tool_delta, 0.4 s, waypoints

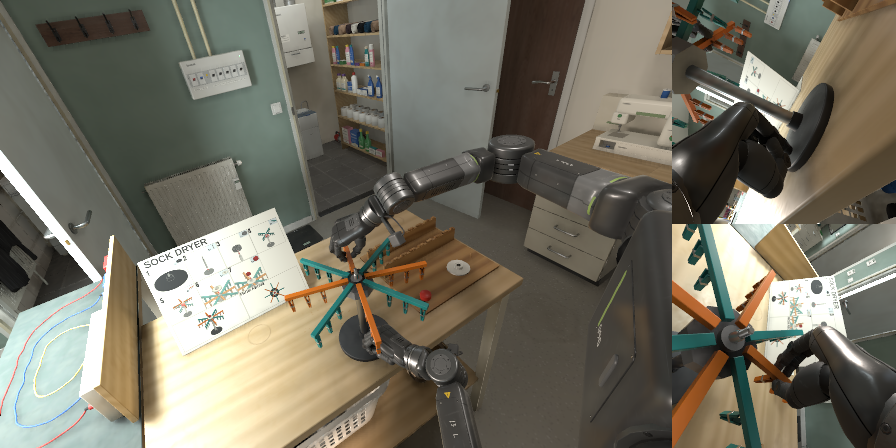R -44 523 618, -10 95 30, -99 -6 -14, 7, tips 15 35 124, 24 57 125, 6 58 125, -10 43 56, -22 42 51. L -16 738 479, -65 74 19, 37 52 -77, 0, tips 21 -44 80, 17 -51 125, 6 -43 75, -10 -40 66, -22 -38 60. Base. Camera 758, -8 56 82, 99 15 0

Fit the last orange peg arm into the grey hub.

R500500502500500500501t500499500i500501500m500501500r500500500l500500500 L502506507498500501500t500500500i501503498m500500501r500500500l500500500 B500500500
